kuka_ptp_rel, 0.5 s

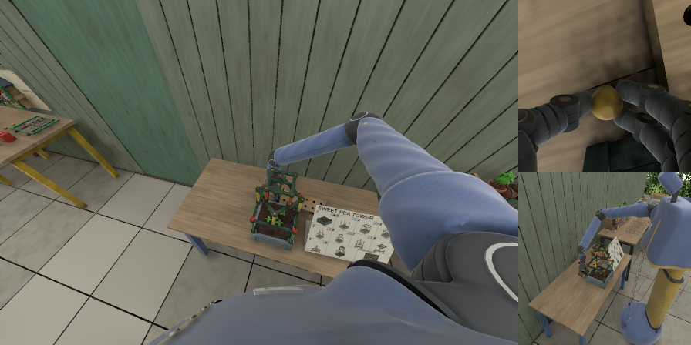R joints 74 32 -122 81 -48 -9 -76, 741 -247 35, 1 0 -100, -80 -60 -1, 20, tips 0 -23 176, 15 20 178, -15 20 178. Torso joints 908. Base. Camera 134 -24 1040, 63 -15 -76, -23 -97 0

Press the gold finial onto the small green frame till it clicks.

PTP_REL {A1 5.22, A2 3.24, A3 1.79, A4 7.57, A5 -5.28, A6 -0.30, A7 3.09}
GRIP(5.7)
